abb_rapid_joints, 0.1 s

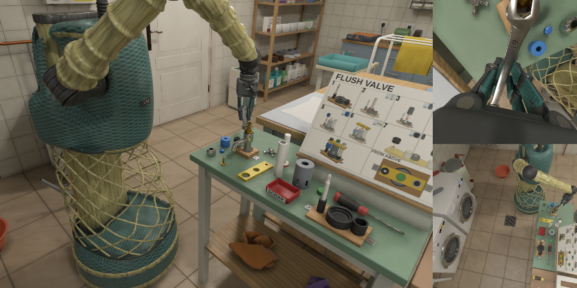R joints 131 4 57 110 126 55 148, 563 173 121, 0 0 -100, -92 -40 0, 20. Torso joints 515. Camera 880 -894 587, -33 81 -48, 92 40 3
MoveAbsJ [130.8,3.7,57.4,109.8,126.4,55.3,148.3], vmax, fine, tool0;
g_MoveTo 19.8;
Set_torso [514.8];

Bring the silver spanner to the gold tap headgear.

MoveAbsJ [130.7,4.1,57.1,109.5,126.4,55.6,147.6], vmax, fine, tool0;
g_MoveTo 0.1;
